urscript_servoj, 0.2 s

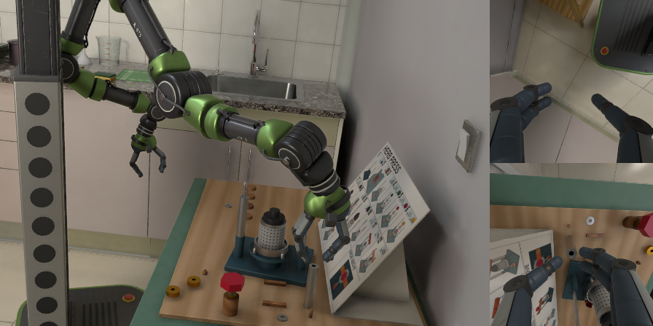R joints 60 39 54 29 -69 128, 448 -763 957, -4 2 -100, -98 21 4, 24, tips 0 -22 145, 12 20 146, -12 20 146. L joints 3 -29 100 0 -97 0, 232 228 742, 25 1 -97, -97 -4 -25, 59, tips 0 39 145, 12 -37 146, -12 -37 146. Torso joints 728. Base. Camera 5 -1633 1500, 28 89 -35, 96 -27 9
servoj([1.0448, 0.6879, 0.9379, 0.5064, -1.1977, 2.2320]) # right
rq_move(206) # right
set_thumb([0.000, -0.022, 0.145]) # right
set_index([0.012, 0.020, 0.146]) # right
set_middle([-0.012, 0.020, 0.146]) # right
servoj([0.0511, -0.4991, 1.7376, -0.0028, -1.6873, -0.0035]) # left
rq_move(135) # left
set_thumb([0.000, 0.039, 0.145]) # left
set_index([0.012, -0.037, 0.146]) # left
set_middle([-0.012, -0.037, 0.146]) # left
set_torso([0.728])
set_base([0.000, 0.000, 0.0000])

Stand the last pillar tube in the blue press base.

servoj([1.0441, 0.6853, 0.9351, 0.5080, -1.1845, 2.2201]) # right
set_middle([-0.012, 0.021, 0.146]) # right
set_index([0.012, -0.038, 0.147]) # left
set_middle([-0.012, -0.038, 0.147]) # left
set_base([0.000, 0.000, 0.0001])
